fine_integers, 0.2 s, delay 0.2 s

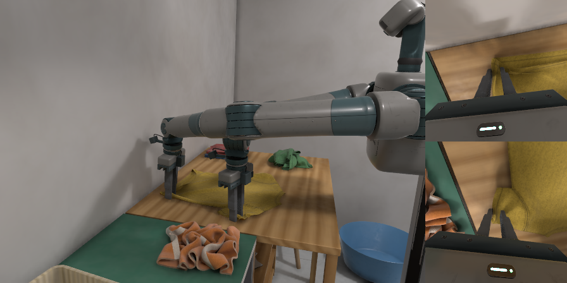R 532 207 773, -2 -5 -100, -36 -93 5, 23. L 803 117 774, 9 -6 -99, -5 -100 6, 24. Base. Camera 335 1135 1254, 28 -93 -24, -96 -29 1
53178,20684,77338,30376,-5697,-90,2342,80295,11719,77425,30789,-767,1354,2442,0,0,0

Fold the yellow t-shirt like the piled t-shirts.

53078,20329,77010,30313,-5676,-51,2367,80277,11350,77089,30782,-769,1344,2462,0,3,-3
